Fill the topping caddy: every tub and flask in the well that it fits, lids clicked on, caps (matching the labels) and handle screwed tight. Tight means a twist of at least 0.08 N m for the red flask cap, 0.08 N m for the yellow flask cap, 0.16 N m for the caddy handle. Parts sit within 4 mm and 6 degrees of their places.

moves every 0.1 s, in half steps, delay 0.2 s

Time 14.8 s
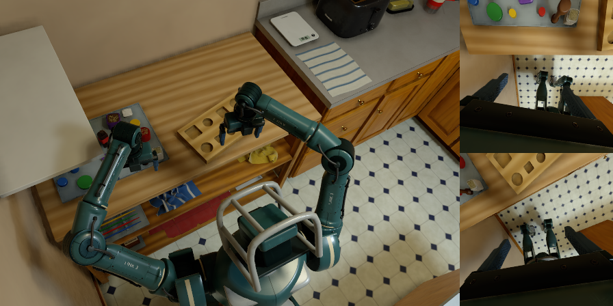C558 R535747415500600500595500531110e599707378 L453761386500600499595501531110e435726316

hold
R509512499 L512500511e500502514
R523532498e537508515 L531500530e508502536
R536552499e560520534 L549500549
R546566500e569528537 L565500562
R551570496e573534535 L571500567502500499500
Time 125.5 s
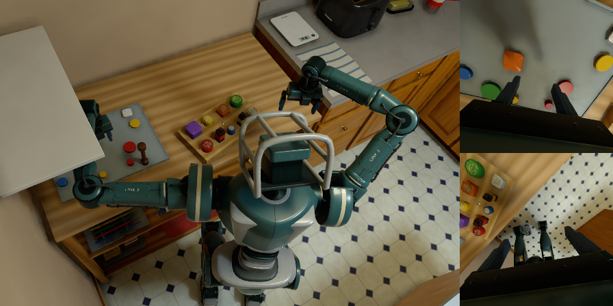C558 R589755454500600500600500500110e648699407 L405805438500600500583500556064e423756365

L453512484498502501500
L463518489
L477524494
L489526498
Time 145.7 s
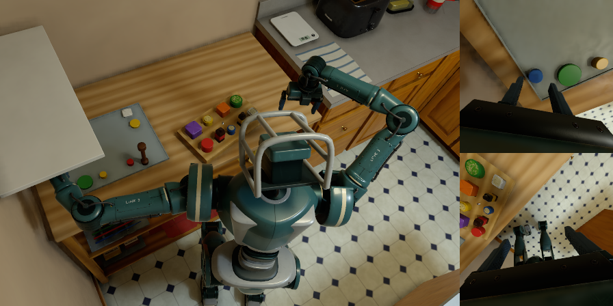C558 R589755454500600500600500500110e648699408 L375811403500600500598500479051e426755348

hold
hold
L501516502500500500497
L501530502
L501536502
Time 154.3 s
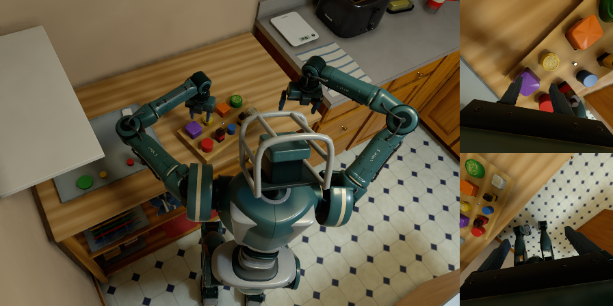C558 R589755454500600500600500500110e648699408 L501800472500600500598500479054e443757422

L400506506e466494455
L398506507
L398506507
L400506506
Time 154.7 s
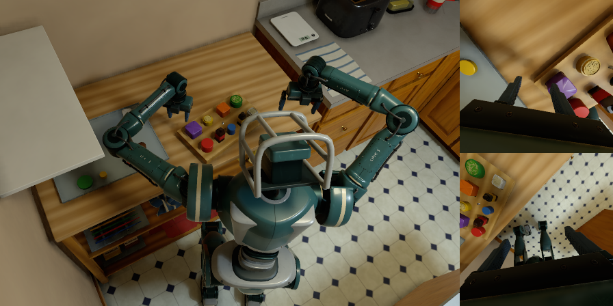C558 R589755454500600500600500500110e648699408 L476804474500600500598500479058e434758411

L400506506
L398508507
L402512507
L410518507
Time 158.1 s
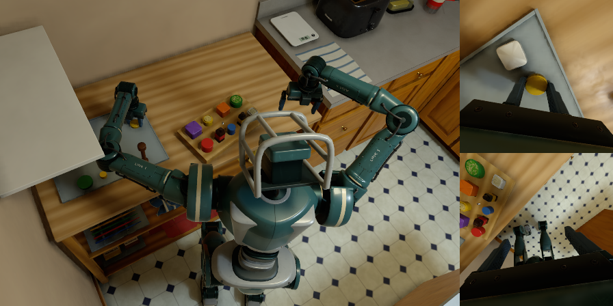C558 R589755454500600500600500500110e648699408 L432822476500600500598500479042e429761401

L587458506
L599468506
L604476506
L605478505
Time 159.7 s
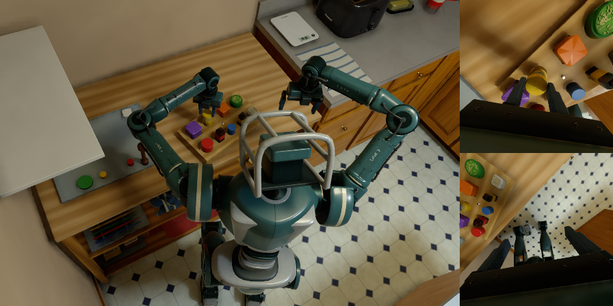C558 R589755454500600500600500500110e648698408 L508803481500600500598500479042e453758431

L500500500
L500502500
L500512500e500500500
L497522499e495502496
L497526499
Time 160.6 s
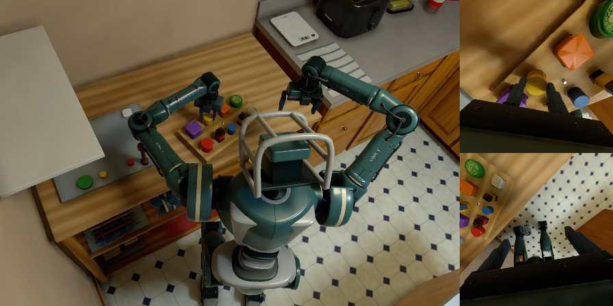C558 R589755454500600500600500500110e648699408 L509809481500600500598500479042e453760431

L500520500
L501520502
hold
hold
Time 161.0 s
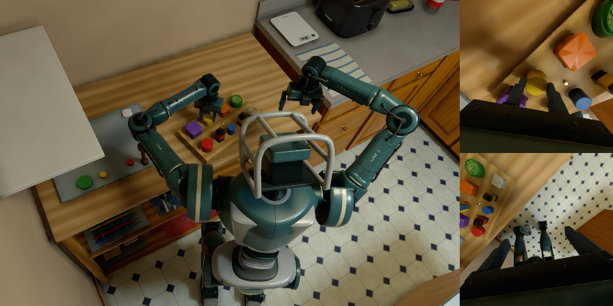C558 R589755454500600500600500500110e648699408 L509810481500600501598500479042e452760431

L500510500
L500502500500500500510
L501502502500500500509
hold
L500498500
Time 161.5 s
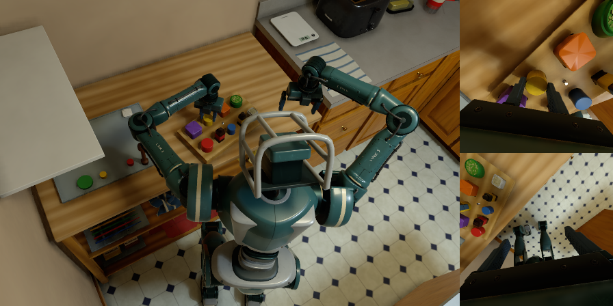C558 R589755454500600500600500500110e648699408 L509810481500600501598500479043e452760431

hold
hold
L500500500
hold
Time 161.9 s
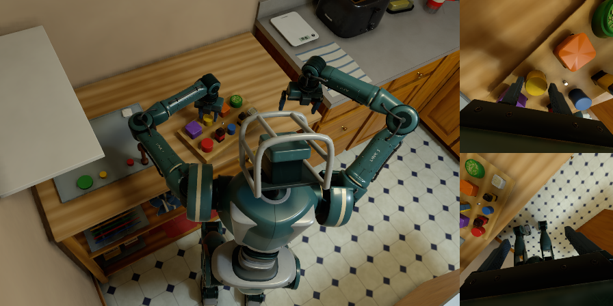C558 R589755454500600500600500500110e648699408 L509810481500600501598500479051e453761431

hold
L499472498
L491448497
L461450483
L431468470
L412492464e441494439
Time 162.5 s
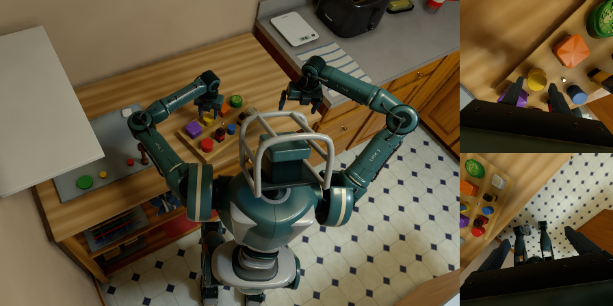C558 R589755454500600500600500500110e648699408 L508805480500600501598500479051e452758431

L409510463498500501505e439498433
L406512463
L405506461500500500504
L404500460
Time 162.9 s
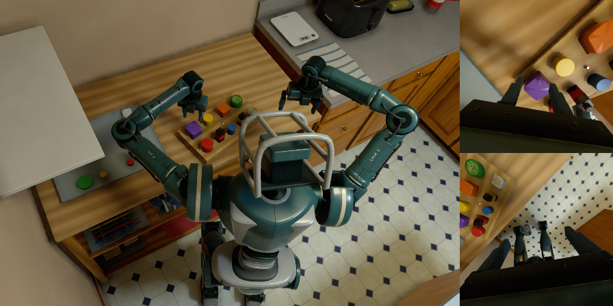C558 R589755454500600500600500500110e648699408 L490802473500600501598500479056e440757418

L404500460498500501505
L405500461498500501500
L405500461500500500504
L404500460
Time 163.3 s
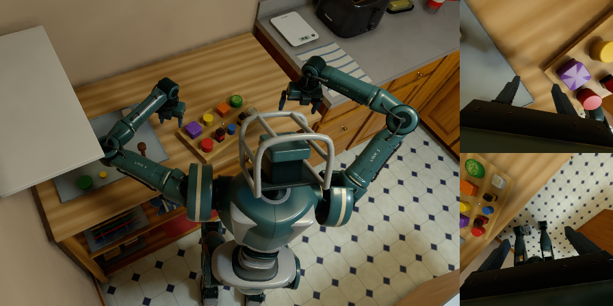C558 R589755454500600500600500500110e648699408 L469802464500600500598500479065e429758401

L403500458498500501504
L408500455
L411500449
L416500442501500502500
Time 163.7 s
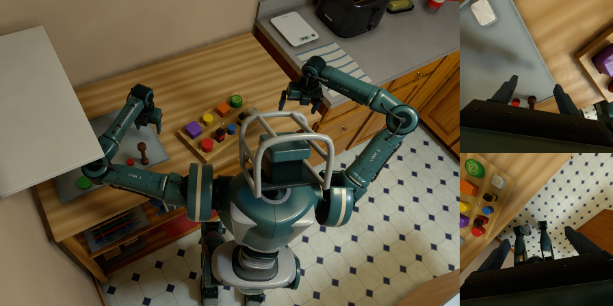C558 R589755454500600500600500500110e648699408 L448802455500600500598500479073e424757384

L418502435
L424506429
L429512425e505498423
L430510424e510502427
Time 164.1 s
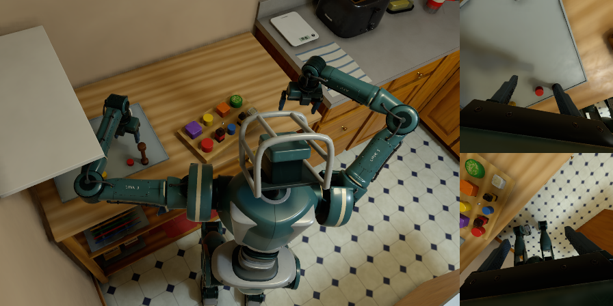C558 R589755454500600500600500500110e648699408 L431802444500600500598500479073e422756367

L430506424e514498432
L430506424e515496438
L430508424e516502445
L431510426
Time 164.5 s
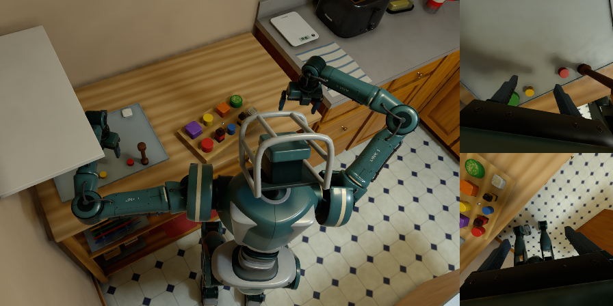C558 R589755454500600500600500500110e648699408 L413804425500600500598500479073e425755351

L438518431
L454526447
L470530467
L487520485
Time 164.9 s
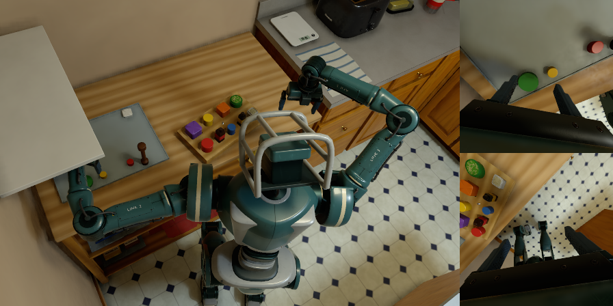C558 R589755454500600500600500500110e648698408 L399807409500600500598500479073e428755340

hold
hold
hold
L499516503500500500496
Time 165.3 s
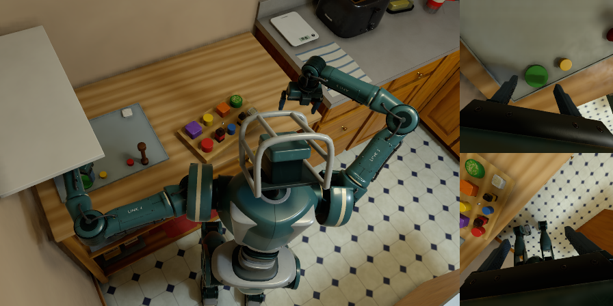C558 R589755454500600500600500500110e648698408 L395811404500600500598500479073e430755337

L499532503
L500538500
L500534500
L500528500
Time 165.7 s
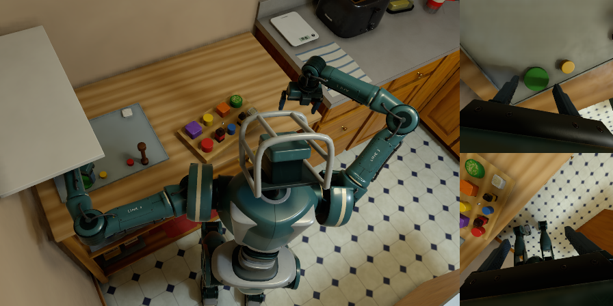C558 R589755454500600500600500500110e648698408 L395816404500600500598500479069e429755338

L500520500
L500510500
hold
L500500500
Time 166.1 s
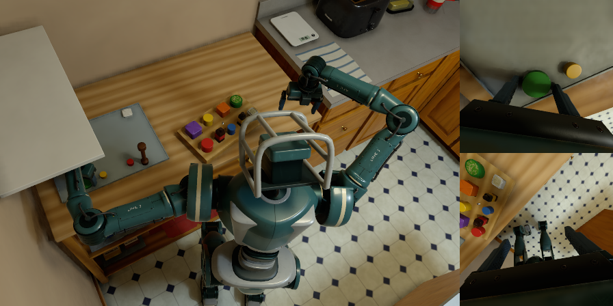C558 R589755454500600500600500500110e648698408 L395821404500600500598500479069e429755338

L500500500500500500460
L500500500500500500460
L500500500500500500460
L500500500500500500460
L500500500500500500490
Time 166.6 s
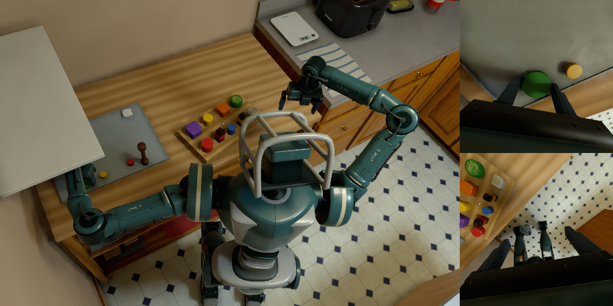C558 R589755454500600500600500500110e648698408 L395821404500600500598500479057e429755338

L500500500500500500490
L500500500500500500490
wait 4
L507474507
L517450517e500502500
L536448538e493506517
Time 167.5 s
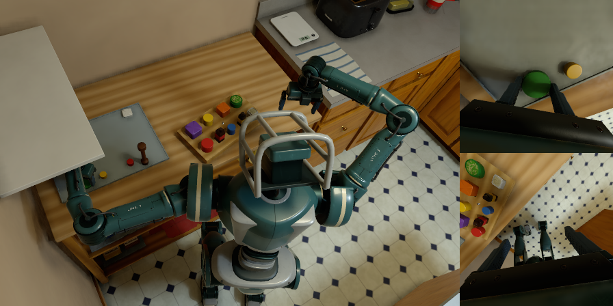C558 R589755454500600500600500500110e648698408 L395821404500600500598500479056e429755338

L556460563
L567474575
L571486577
L571490577
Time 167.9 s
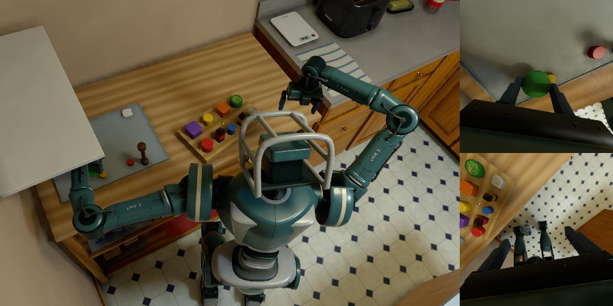C558 R589755454500600500600500500110e648698408 L404811415500600500598500479056e428756342

L571492577
L571492577
L572492576
L574492575
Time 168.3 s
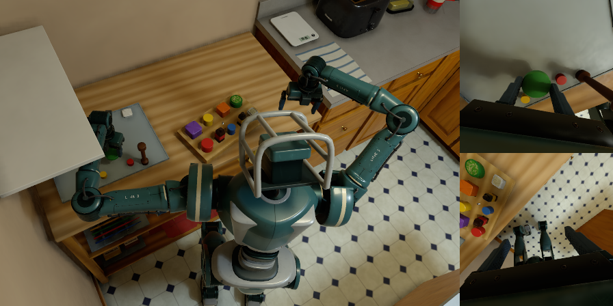C558 R589755454500600500600500500110e648698408 L420808432500600500598500479056e424756355

L577492573
L580490566
L585490563
L589492558
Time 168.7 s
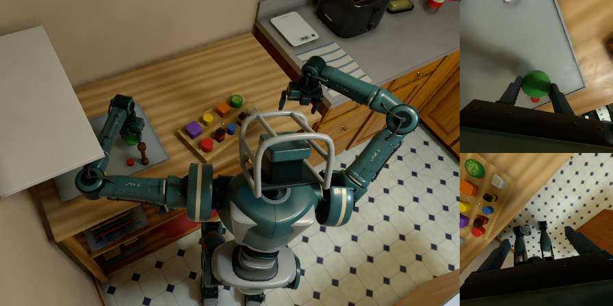C558 R589755454500600500600500500110e648698408 L437806449499600500598501479056e422756373

L591492554
Re499500498 L591490554e524496581
L593490553e530492582
L591490551e537494581
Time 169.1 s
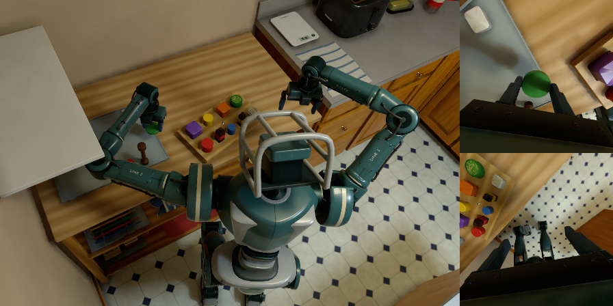C558 R589755454500600500600500500110e648698408 L456805462499600500598501479056e425758391

L591494551499500498500
L590496552
L591498554
L593496553
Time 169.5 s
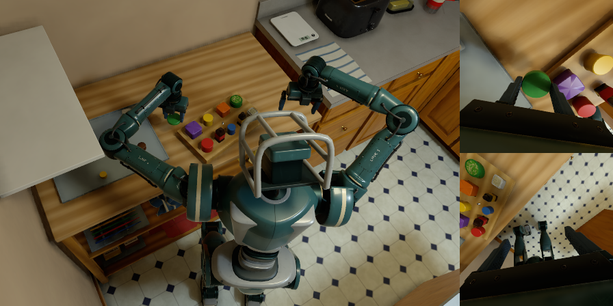C558 R589755454500600500600500500110e648698408 L477803473500600499598500479056e433756410

L593494553
L591494551e572488565
L591492551
L591492554
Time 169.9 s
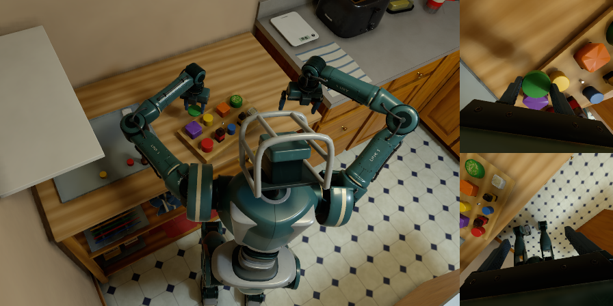C558 R589755454500600500600500500110e648698408 L497802485499600499598500479056e447756427

L591492554
L593492553
L593492553
L590498552
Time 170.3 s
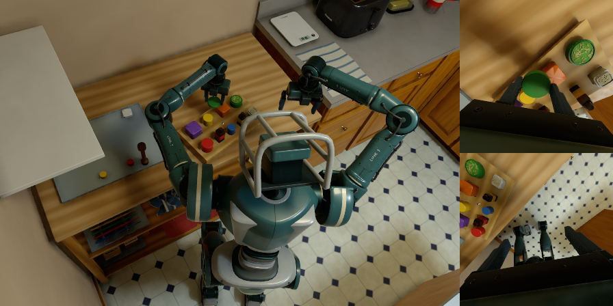C558 R589755454500600500600500500110e648698408 L517800497499600499598500479056e466754439

L583506549
L562518537
L539526524
L516520513
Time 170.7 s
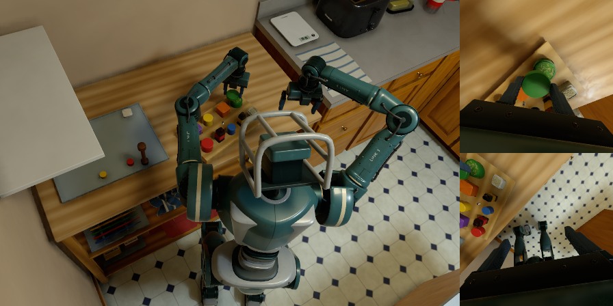C558 R589755454500600500600500500110e648698408 L536800508500600499598500479056e491753447

hold
hold
hold
L499512498
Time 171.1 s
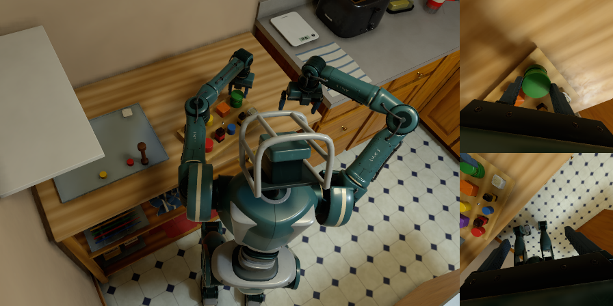C558 R589755454500600500600500500110e648698408 L540804510500600500598500479056e499755447

L499522498
L497526499
L499526498
L500522500e496504501
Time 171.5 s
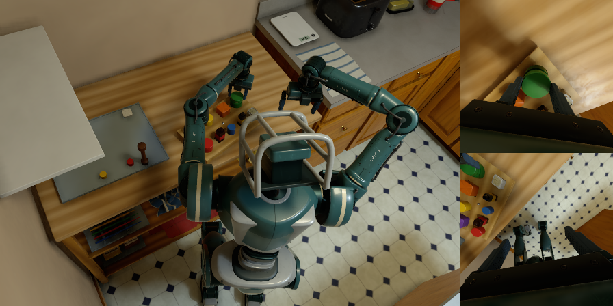C558 R589755454500600500600500500110e648698408 L539807510500600500598500479056e498756447

L500516500
L500516500
L500520500
L500520500
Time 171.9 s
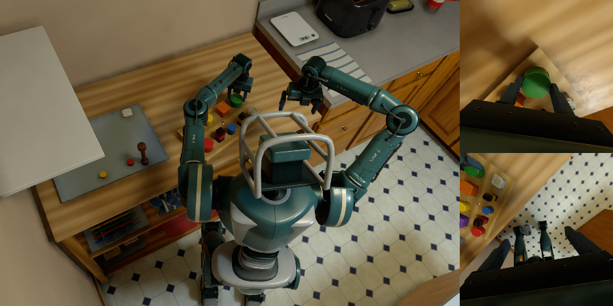C558 R589755454500600500600500500110e648698408 L539810510500600501598500479056e498757447

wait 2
L500510500
L500504500499502498510
L500502500499502498509
hold
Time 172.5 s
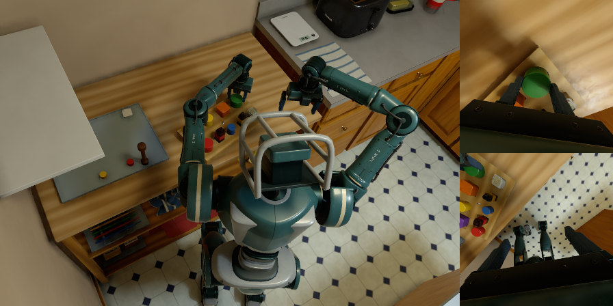C558 R589755454500600500600500500110e648699408 L539810510499600500598501479056e498757447

hold
L500498500
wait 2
L497472499
L489444498500498500500
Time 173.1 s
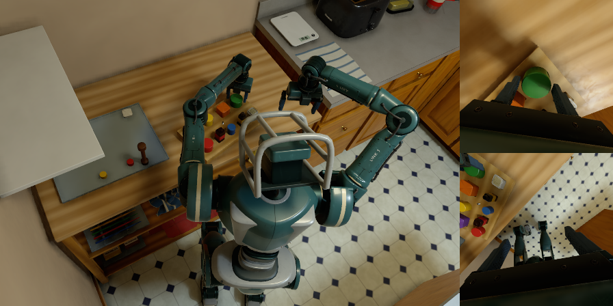C558 R589755454500600500600500500110e648698407 L539810510500600500598500478065e497758447

L457442494500494500500
L423460488500490500500
L404480484500486500500e405490483
L398496483500484500497e408496479
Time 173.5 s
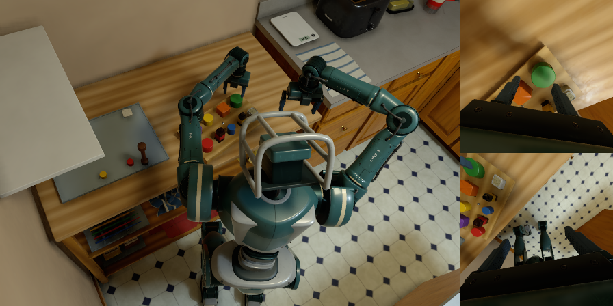C558 R589755454500600500600500500110e648698407 L535801509500600500598500480065e493753447

L395506483497484499500
L395510483497484499500
L395508483500484500500
L395508483500484500496
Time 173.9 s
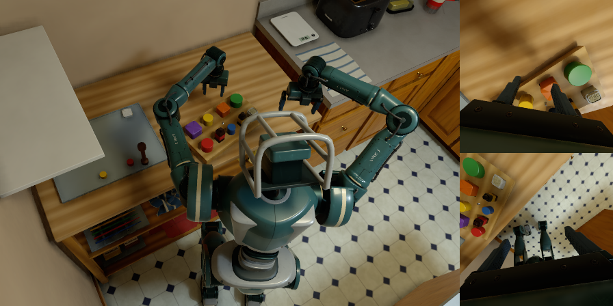C558 R589755454500600500600500500110e648699408 L510799505500600500600500493062e473753442

L397508484498484501500e438502460
Re501500502 L397508484498486501500e445498463
L397508484500484500500e448504463
L397508484500484500500e452502458
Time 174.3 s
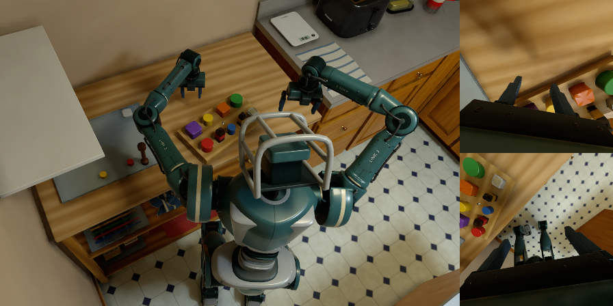C558 R589755454500600500600500500110e648699407 L487801501500600500600500506058e457755434

L395510483500484500500
L397506484500484500500
L395508483500484500500
L395510483498484501500
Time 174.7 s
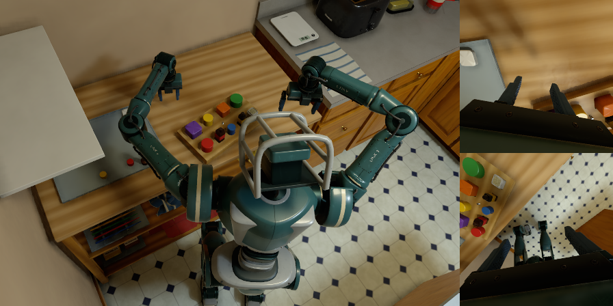C558 R589755454500600500600500500110e648699408 L464803497501600500598499518058e446755425

L397508484498484501500
L398508483501484502500e480494475
L399514485501484502500
L405520486500486500500
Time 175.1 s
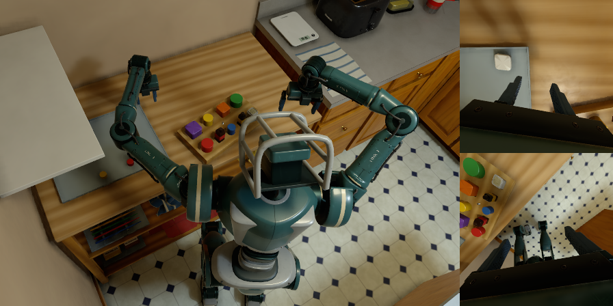C558 R589755454500600500600500501110e648699408 L441805493501600500596500530058e440757419

L432530489500492500500
L457532494
L481520496
L494508499
